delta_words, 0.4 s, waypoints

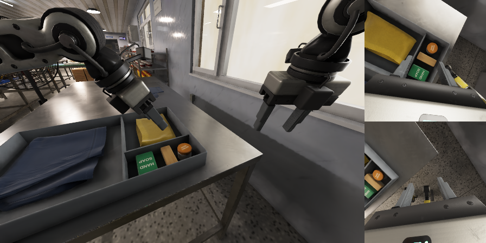R 221 155 249, 1 98 20, 100 0 -6, 60. L -74 160 287, 39 86 31, 64 -1 -77, 65. Base. Head 10 30. Camera 326, 0 50 87, 100 0 0

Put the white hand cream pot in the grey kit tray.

R right 0 L left 44 up 38 near 5 tipnear 2 ccw 9 tipleft 2
